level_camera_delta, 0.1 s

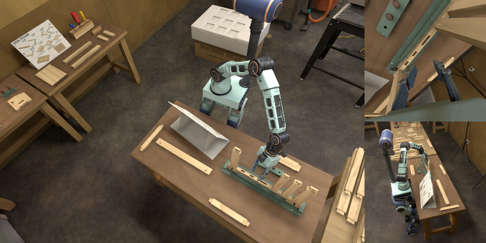R 290 1179 407, -25 93 -26, 38 -16 -91, 54. Base. Camera 1353, -9 83 55, 99 11 0

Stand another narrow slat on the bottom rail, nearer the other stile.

R460504474502517481500 B500500500
